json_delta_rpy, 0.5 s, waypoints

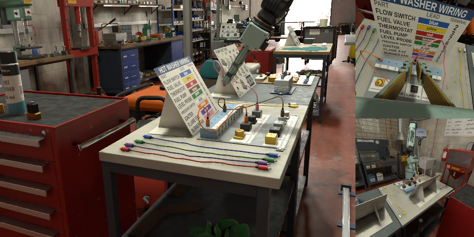R 640 -420 1062, 54 -2 -84, 6 -100 6, 14. Base. Camera 231 980 1315, 40 -87 -28, -91 -41 -3

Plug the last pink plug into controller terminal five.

{"arm": {"position": {"x": 5.9, "y": 8.7, "z": -69.0}, "rotation": {"roll": 3.8, "pitch": -4.6, "yaw": -3.5}, "grip": 0.00}, "base": {"forward": 0.0, "left": -0.1, "turn_left": 0.0}}
